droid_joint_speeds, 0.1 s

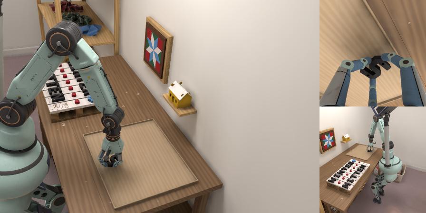R joints 33 20 128 13 24 -156, 296 -206 51, 1 0 -100, -38 93 0, 51, tips 0 -12 146, 27 15 146, -50 29 147. Torso joints 246. Base. Camera -56 -1130 1077, 42 70 -58, 89 -45 9

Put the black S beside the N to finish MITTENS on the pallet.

[-0.43, -0.48, 0.36, -0.21, 0.10, 0.70, 0.74, 0.000, 0.000, 0.000, 0.000, 0.000, 0.000, 0.000, 0.000, 0.000, 0.000, 0.000, 0.000, 0.00]
